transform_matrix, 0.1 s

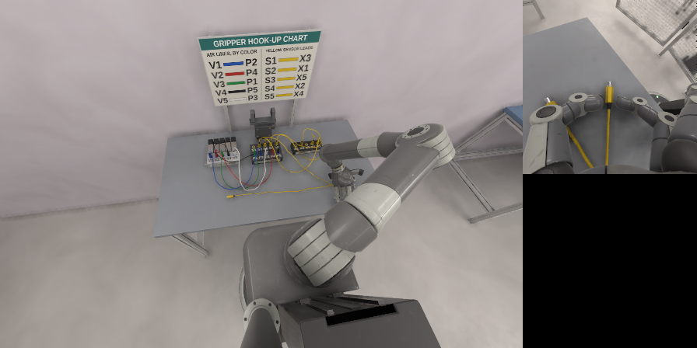R 351 -384 860, -50 -47 -72, -77 62 13, 19, tips 0 -23 157, 30 125 157, 0 19 160, -30 125 157. Base. Camera 7 146 1763, 51 -8 -86, -15 -99 0
matrix: -0.390 -0.772 -0.502 0.351 -0.624 0.622 -0.473 -0.384 0.678 0.129 -0.724 0.860; gripper: 0.019; thumb: 0.000 -0.023 0.157; index: 0.030 0.125 0.157; middle: 0.000 0.019 0.160; ring: -0.030 0.125 0.157
base: 0.000 0.000 0.000

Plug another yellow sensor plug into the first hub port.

matrix: -0.386 -0.771 -0.507 0.350 -0.627 0.622 -0.469 -0.383 0.676 0.137 -0.724 0.857; gripper: 0.012; thumb: 0.000 -0.020 0.157; middle: 0.000 0.014 0.160; ring: -0.030 0.125 0.156
